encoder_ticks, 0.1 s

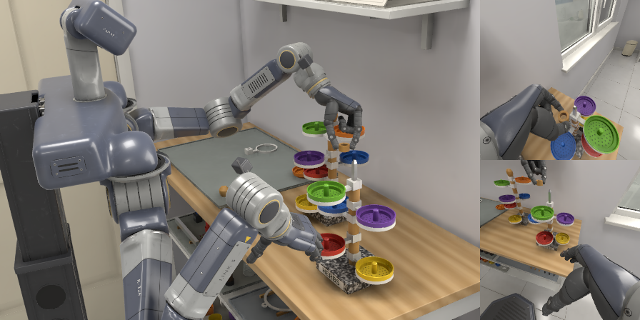R joints 94 54 -48 121 96 -104 22, 322 -292 1072, -13 47 -87, 99 12 -9, 96, tips 15 -12 123, 21 106 124, 4 106 125, -13 107 122, -28 104 102. L joints 7 87 -48 67 71 -81 36, 565 -87 1179, -21 -42 -89, -90 43 1, 11, tips 16 -28 125, 16 -63 126, 6 -44 68, -10 -41 60, -21 -41 55. Torso joints 586. Base. Camera 6 -1150 1631, 26 89 -37, 95 -31 -7
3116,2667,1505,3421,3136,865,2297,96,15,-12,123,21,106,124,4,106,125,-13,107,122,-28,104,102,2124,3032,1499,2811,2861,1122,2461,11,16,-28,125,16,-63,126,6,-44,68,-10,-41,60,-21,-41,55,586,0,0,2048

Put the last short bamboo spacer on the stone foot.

3116,2668,1506,3422,3137,865,2298,96,15,-12,123,21,106,124,4,106,125,-13,107,122,-28,104,102,2061,3051,1506,2728,2877,1137,2394,0,16,-35,123,17,-55,124,6,-44,67,-10,-42,60,-21,-41,54,586,0,0,2048
